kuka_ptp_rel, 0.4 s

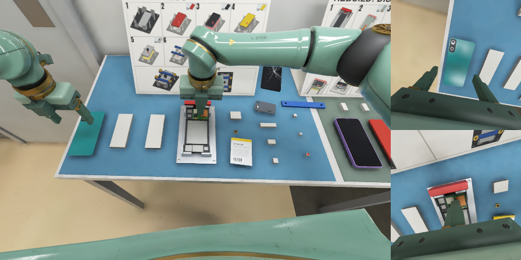R joints 88 20 -95 91 -130 97 -130, 484 -58 869, 0 0 -100, -13 -99 0, 0. L joints 92 60 -95 108 113 -97 71, 464 300 903, 1 0 -100, -13 -99 0, 82. Torso joints 305. Base. Camera 146 -7 1325, 51 -5 -86, -11 -99 0

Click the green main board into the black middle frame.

R: PTP_REL {A1 -0.84, A2 -0.13, A3 -0.35, A4 -0.79, A5 -0.29, A6 -0.96, A7 -0.05}
